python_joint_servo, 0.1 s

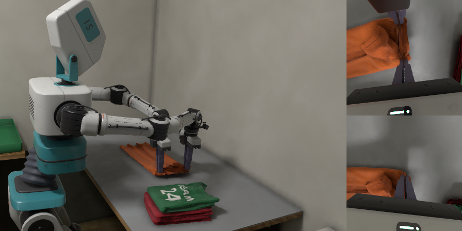R joints 83 11 -84 47 84 -87 -143, 610 -104 42, 0 5 -100, -3 -100 -5, 4. L joints 89 -9 -98 66 88 -84 74, 471 -98 43, 7 4 -100, -1 -100 -4, 4. Torso joints 320. Base. Camera -210 -1460 725, 45 85 -27, 89 -45 8
right.servo_j([1.446, 0.185, -1.457, 0.820, 1.463, -1.520, -2.489])
right.gripper.move(0.004)
left.servo_j([1.556, -0.158, -1.706, 1.145, 1.529, -1.465, 1.295])
left.gripper.move(0.004)
torso.move(0.320)
base.move(0.000, 0.000, 0.000)

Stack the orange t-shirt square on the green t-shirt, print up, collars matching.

right.servo_j([1.466, 0.173, -1.448, 0.803, 1.469, -1.548, -2.494])
right.gripper.move(0.003)
left.servo_j([1.576, -0.147, -1.687, 1.163, 1.540, -1.486, 1.293])
left.gripper.move(0.002)
